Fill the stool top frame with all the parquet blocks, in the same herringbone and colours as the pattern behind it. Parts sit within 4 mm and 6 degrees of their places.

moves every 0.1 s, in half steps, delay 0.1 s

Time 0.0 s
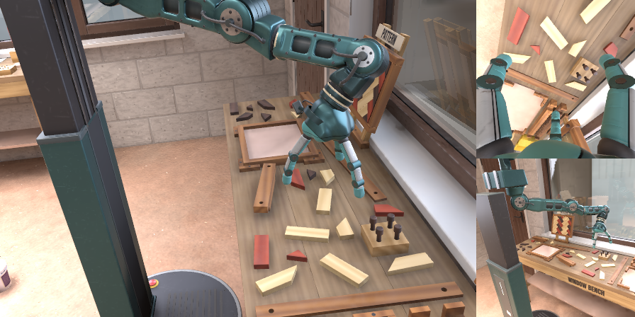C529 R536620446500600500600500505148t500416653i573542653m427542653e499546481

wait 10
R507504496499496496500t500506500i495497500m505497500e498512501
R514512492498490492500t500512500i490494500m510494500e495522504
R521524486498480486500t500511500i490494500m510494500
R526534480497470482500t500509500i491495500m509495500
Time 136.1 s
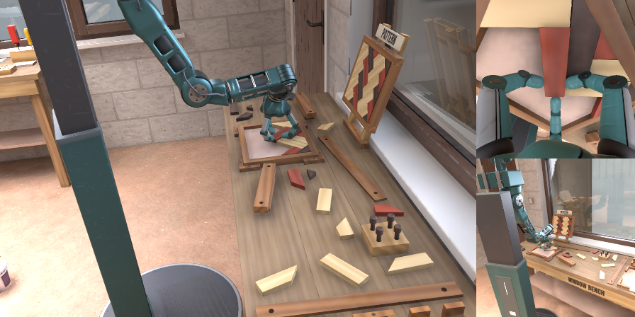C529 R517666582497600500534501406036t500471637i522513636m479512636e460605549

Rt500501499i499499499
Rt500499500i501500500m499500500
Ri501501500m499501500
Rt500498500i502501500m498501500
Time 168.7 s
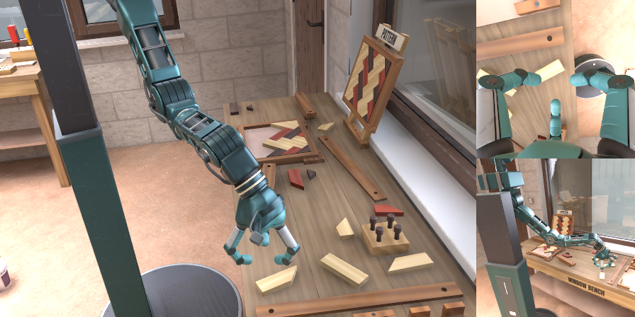C529 R500651420500600500419500558051t500466639i529517639m471517638e455591489

R502540499e499542498
R500526500e499530498
Re500514500
hold
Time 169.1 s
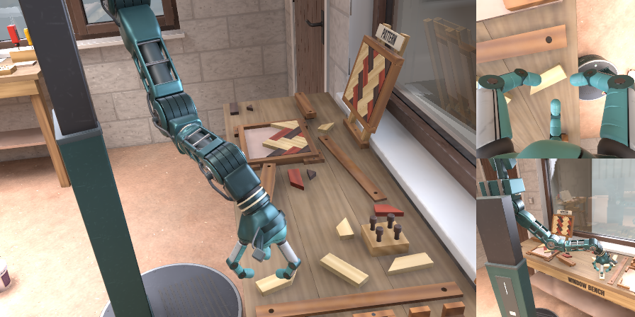C529 R500659420500600500419500558051t500466639i529517639m471517638e455599489

hold
hold
hold
R502506499
R502510499
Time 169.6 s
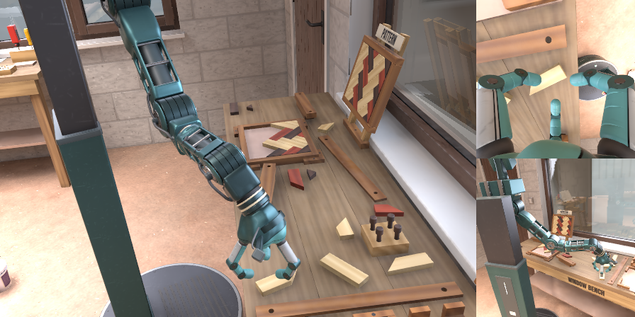C529 R500659420500600500419500558051t500466639i529517639m471517638e455599489

R502512499
R502512499
R502508501
hold
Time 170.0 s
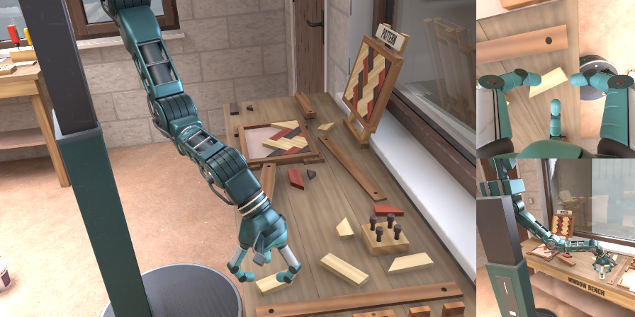C529 R500662420500600500419500558051t500466639i529517639m471517638e455599489

R500502500
hold
hold
hold
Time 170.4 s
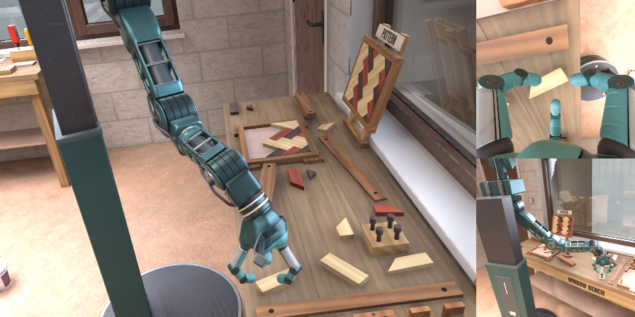C529 R500662420500600500419500558051t500466639i529517639m471517638e455599489

hold
R501506502
R498516501
R498526501
R500528500499498498500
R500526500
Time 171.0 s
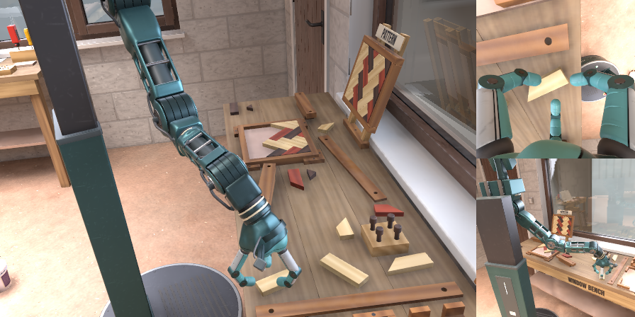C529 R500665420500600500419500558051t500466639i529517639m471517638e455599488

R498520501500500500500
R500512500
R500506500t500503498i498499498m502499498
Rt500506498i496498498m504498498
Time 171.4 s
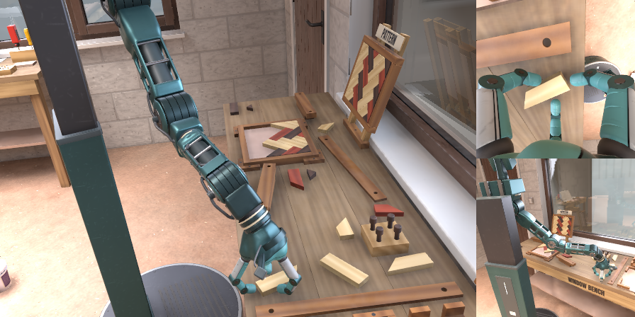C529 R500670421500600500418500558051t500466639i529517639m471517638e456598488

R500502500t500505498i496498498m504498498
Rt500502499i497498499m503498499
Ri495497500m505497500
hold
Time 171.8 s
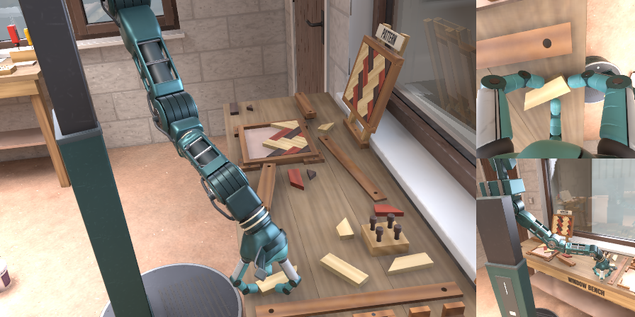C529 R500670420500600500418500558042t500472636i526515637m475515636e456598487

Rt500505500i496497500m504498500
Ri495497500m505497500
Rt500501500i498499499m502499499
Rt500502498i497498498m505497497
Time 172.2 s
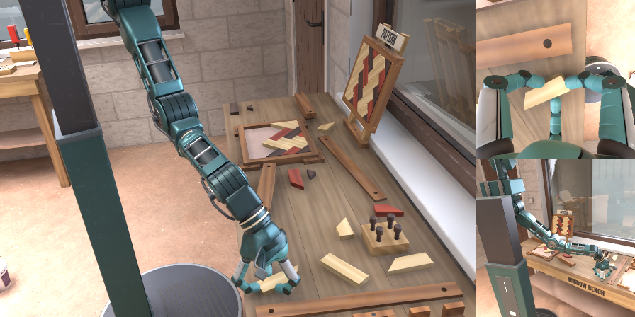C529 R500670420500600500418500558036t500472637i522512637m477513638e456598487

R501500502t500502497m505497496
R501490502500498500500
R500476506i498499499
R501462518500494500500
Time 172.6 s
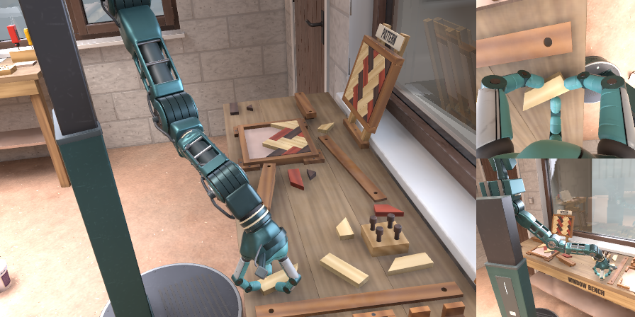C529 R500669421500600500418500557035t500471637i520512636m478513637e456598488

R504454536500488500500
R508448566500478500500
R509448593500472500500
R512454609502466499500
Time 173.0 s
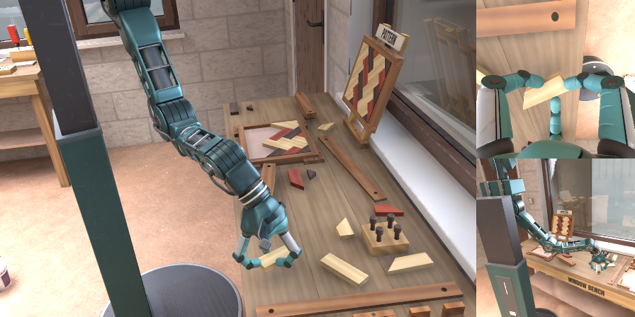C529 R501659431500600500412500548035t500471637i520512636m478513637e453604495

R513462615502464499500
R512468617502462501500
R512474619502462501500i499500500m503497498
R512480619502462501500
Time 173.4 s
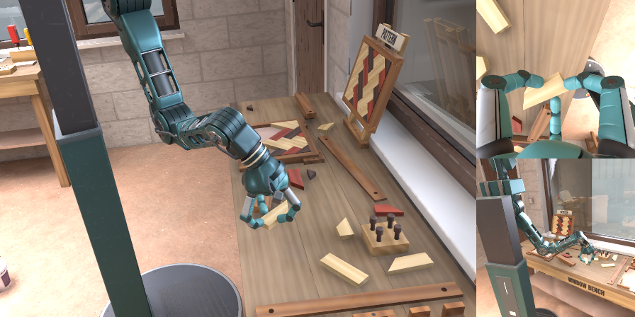C529 R504651454500600500403500523035t500471637i520512636m478513637e450613508

R514482618502462499500m503497498
R515484620502460499500m503497498
R514486623502460499500m503496498
R513490621502460501500m503496498
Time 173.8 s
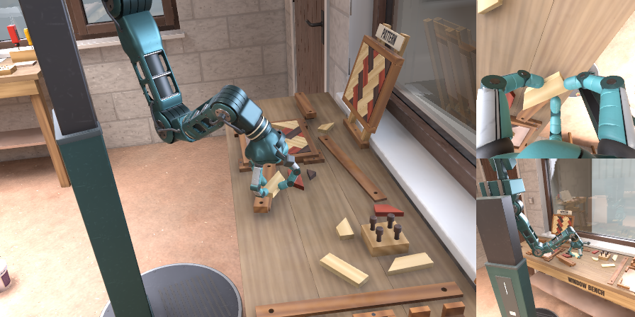C529 R506647479500600499400500496035t500471637i520512636m478513637e447618520

R515492620502462501500t500504498m503496498
R515494620502462499500m503496498
R513494621502460499500m503496498
R513496621502460499500i500499500m503496498
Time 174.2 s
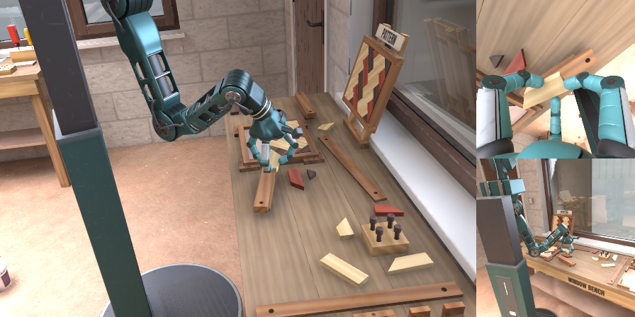C529 R509645504500600500405500469035t500471636i520512636m478513637e444620529

R514498623502460499500m503496498
R513500621502462499500m503496498
R513500621502462499500m503496498
R515502620502462499500m503496498
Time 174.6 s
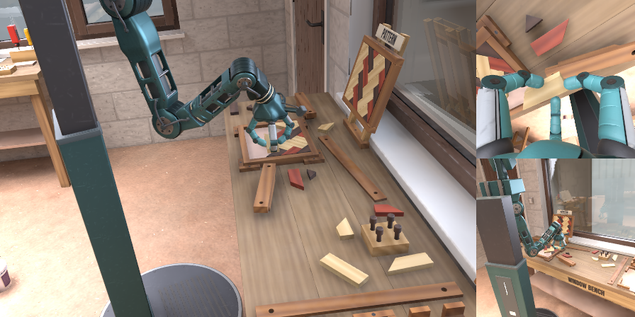C529 R511645530500600499418500443035t500471636i520512636m478513637e442621536

R515502620502462499500i501500500m503496498
R515504620502462501500m503496498
R513508621502462501500i498499498m503497498
R515510620502462499500m503497498
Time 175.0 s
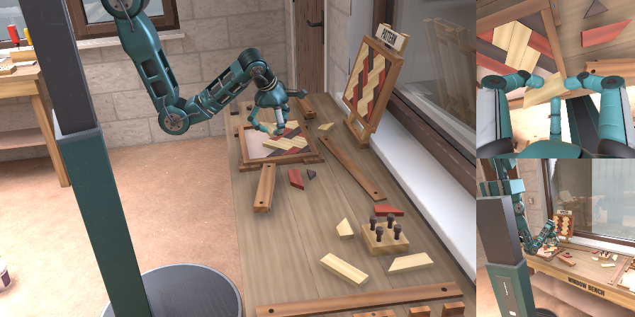C529 R514646555500600499437499423036t500471636i521512636m478513637e445621541

R515512620502462499500m503497498
R515516620502462499500i499500500m503496498
R514520617502462499500m503496498
R513524606502466499500m503496498
